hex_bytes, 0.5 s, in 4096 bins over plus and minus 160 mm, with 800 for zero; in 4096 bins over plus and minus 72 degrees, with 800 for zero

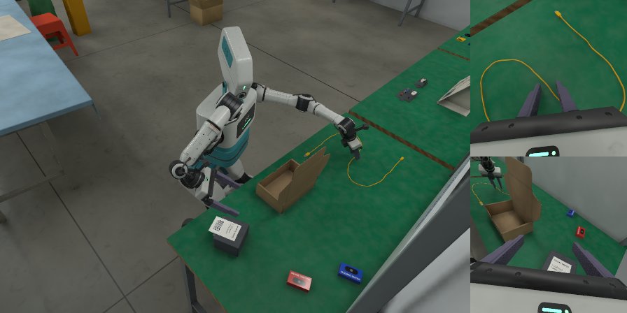R 47 983 729, 83 56 -7, -5 -5 -100, 128. L 697 1155 1175, 48 87 13, 26 0 -97, 39. Base. Camera 2004, 3 71 70, 100 -4 0

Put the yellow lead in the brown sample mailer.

8008008008008008000007AB7FD8F9804800802B11800800800
